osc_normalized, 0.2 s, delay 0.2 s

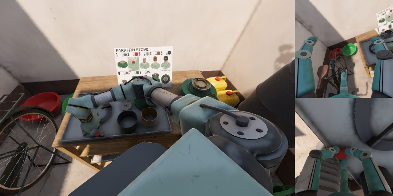R 486 -3 879, 0 0 -100, -4 -100 0, 22, tips 0 -22 146, 10 5 145, -21 13 146. L 475 312 1375, 86 -38 -35, -39 -92 5, 142, tips 0 82 147, 71 -41 147, -71 -41 147. Base. Head -38 49. Camera 87 -46 1499, 52 -41 -75, -62 -78 0

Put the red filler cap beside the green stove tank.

[-0.001, -0.004, 0.079, 0.000, 0.000, 0.000, 0.90, 0.000, 0.000, 0.000, 0.000, 0.000, 0.000, 0.000, 0.000, 0.000, 0.000, 0.000, 0.000, 0.000, 0.000, 0.000, -1.00, 0.000, 0.000, 0.000, 0.000, 0.000, 0.000, 0.000, 0.000, 0.000, 0.000, 0.000, 0.000, 0.000, 0.000]
